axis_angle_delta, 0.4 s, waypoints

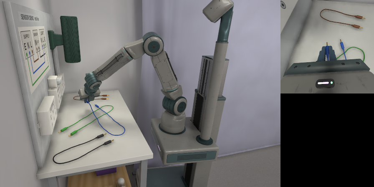R 574 -128 72, 27 -62 -74, -92 -40 0, 11. Base. Camera 412 929 507, -15 -93 -35, -99 14 3

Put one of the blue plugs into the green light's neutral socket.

position: 0.4 -0.8 5.5; rotation: 0.58 0.36 0.73 26.1; gripper: 0.0
base: 0.0 0.0 0.0
